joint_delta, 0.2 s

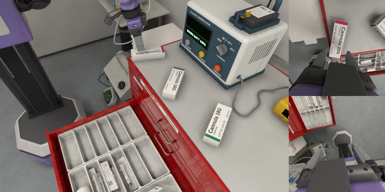R joints 136 1 83 65 87 131 -161, 419 63 1186, 0 0 -100, 0 -100 0, 94. L joints 137 -8 -57 100 61 -66 22, 431 547 964, 5 17 -98, 95 -32 0, 61. Torso joints 670. Camera 1047 257 1436, -58 29 -76, 46 89 -2

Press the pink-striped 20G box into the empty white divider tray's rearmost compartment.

L500501501500500501498500
